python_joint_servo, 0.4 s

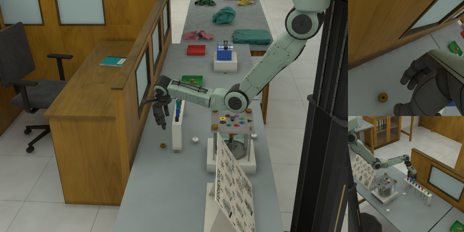R joints 42 27 69 -25 -81 48, 491 -464 139, -10 14 -98, -3 -99 -14, 42, tips 19 26 149, 30 87 150, 8 86 150, -13 48 80. Torso joints 794. Base. Camera 908 1222 1151, -24 -84 -49, -96 29 -3
arm.servo_j([0.731, 0.473, 1.208, -0.444, -1.421, 0.839])
arm.gripper.move(0.042)
arm.move_thumb(0.019, 0.026, 0.149)
arm.move_index(0.030, 0.087, 0.150)
arm.move_middle(0.008, 0.086, 0.150)
arm.move_ring(-0.013, 0.048, 0.080)
torso.move(0.794)
base.move(0.000, 0.000, 0.000)

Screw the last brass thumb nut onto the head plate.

arm.servo_j([0.731, 0.472, 1.237, -0.442, -1.445, 0.827])
arm.move_ring(-0.013, 0.048, 0.079)
torso.move(0.756)
